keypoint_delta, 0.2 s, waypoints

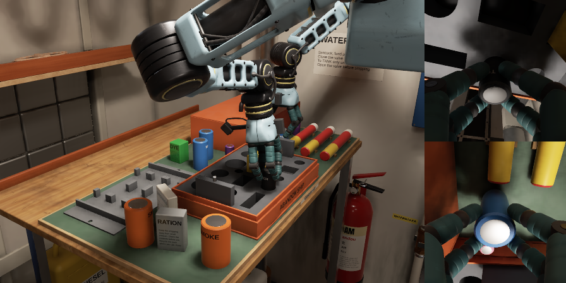R 203 389 1109, 1 100 0, 87 -1 -49, 24, tips 19 -20 131, 19 20 131, -19 19 131, -19 -20 131. L 125 386 815, 18 98 -6, 33 0 94, 8, tips 20 11 131, 19 -13 131, -19 -14 130, -19 13 130. Base. Camera 1382, 0 36 93, 100 1 0

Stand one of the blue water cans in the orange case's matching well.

R500501500516501492485501510t500510497i500486495m500486495r500514495 L500502500503501510496501491t499507500i500494500m500493500r500507500 B500500500
